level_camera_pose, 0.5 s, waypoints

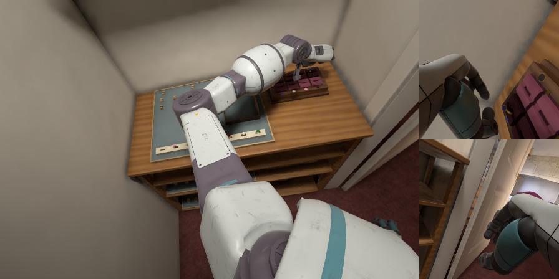R 462 981 150, 18 82 54, 57 -53 62, 30, tips 21 33 154, 30 83 155, 6 83 154. L 349 702 799, 11 81 58, -99 15 -2, 8, tips 24 -38 133, 26 -78 135, 9 -54 93. Base. Camera 1604, -15 83 53, 98 18 0
R616745288518582554557447562030t500500500i500500500m500500500 L587676450511581558401515498008t500500500i500500500m500500500 B500500500

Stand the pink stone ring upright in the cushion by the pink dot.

L587675450511580559401514498008m499500500
